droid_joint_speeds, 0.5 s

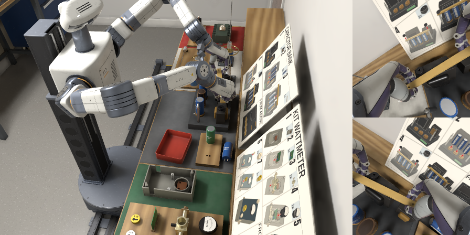R joints 123 28 -120 94 94 -43 64, 619 -37 137, -4 25 -97, 98 17 0, 15, tips 15 30 124, 24 60 126, 7 61 125, -10 42 56, -22 41 51. L joints 126 36 -118 105 80 -66 82, 588 140 138, 1 -5 -100, -99 -17 0, 15, tips 15 -30 124, 24 -61 126, 7 -61 125, -10 -42 56, -22 -42 51. Torso joints 546. Base. Camera 673 -1025 986, -18 70 -69, 98 19 -7

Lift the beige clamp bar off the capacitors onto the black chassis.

[0.00, 0.00, 0.00, 0.00, 0.00, 0.00, 0.00, 0.67, -0.002, -0.045, 0.007, 0.003, 0.039, 0.006, 0.001, 0.034, 0.004, 0.000, -0.002, 0.004, -0.001, -0.002, 0.002, 0.00, 0.00, 0.00, 0.00, 0.00, 0.00, 0.00, 0.67, -0.002, 0.045, 0.006, 0.002, -0.038, 0.003, 0.002, -0.036, 0.004, 0.001, 0.002, 0.004, -0.001, 0.002, 0.002, 0.000, 0.000, 0.000, 0.000]
